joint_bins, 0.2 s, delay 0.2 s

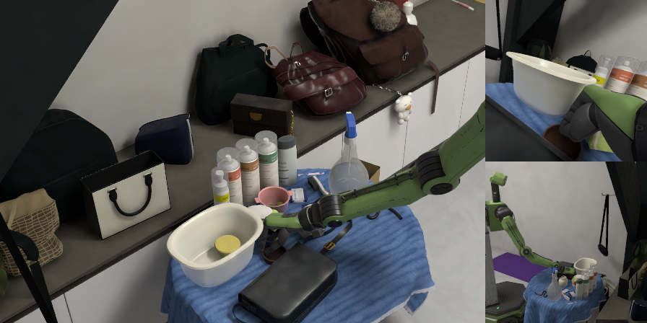R joints 15 22 46 -4 47, 584 -415 23, 46 7 -88, 74 -57 34, 0, tips 16 42 124, 17 53 126, 6 44 69, -10 41 61. Torso joints 556. Camera 804 958 1363, -10 -79 -60, -99 16 -5

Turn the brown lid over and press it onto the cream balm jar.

125 129 137 122 130 0 128 128 128 128 128 128 128 128 126 128 129 127 128
